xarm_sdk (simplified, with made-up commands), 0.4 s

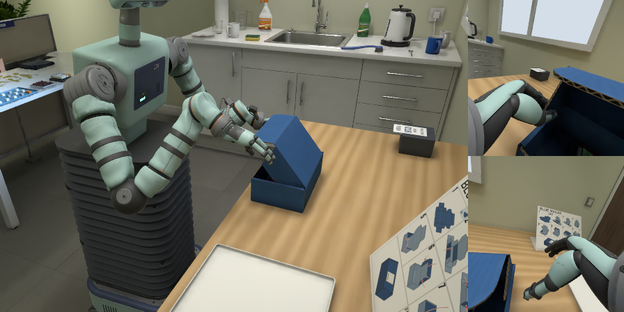R 530 -168 190, 47 33 -81, 78 -58 22, 75, tips 12 -5 104, 18 83 105, 3 83 105. L 563 118 115, 74 -49 -46, -59 -80 -11, 1, tips 16 -32 104, 16 -47 107, 4 -44 106. Base. Camera 749 -1009 658, -29 83 -48, 94 33 -1
right.set_servo_cartesian([530.3, -168.1, 190.1, 164.9, -32.5, 61.8])
right.set_gripper_position(787)
right.move_thumb(12.3, -4.6, 104.4)
right.move_index(17.9, 82.6, 105.4)
right.move_middle(3.0, 82.6, 105.5)
left.set_servo_cartesian([563.1, 118.1, 114.8, -166.7, -62.0, -48.5])
left.set_gripper_position(12)
left.move_thumb(15.6, -31.7, 104.0)
left.move_index(16.2, -46.9, 106.6)
left.move_middle(3.5, -44.0, 105.7)
base.move(0.0, 0.0, 0.0)

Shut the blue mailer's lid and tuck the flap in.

right.set_servo_cartesian([543.4, -107.1, 225.8, 180.6, -21.6, 73.3])
right.set_gripper_position(786)
right.move_thumb(12.4, -4.5, 104.5)
right.move_index(17.8, 82.7, 105.4)
right.move_middle(3.1, 82.9, 105.5)
left.set_servo_cartesian([563.6, 117.8, 112.6, -167.6, -61.8, -48.3])
left.set_gripper_position(0)
left.move_thumb(15.8, -43.0, 100.4)
left.move_index(16.9, -33.7, 101.6)
left.move_middle(4.2, -38.6, 102.6)
base.move(-0.1, 0.0, 0.0)
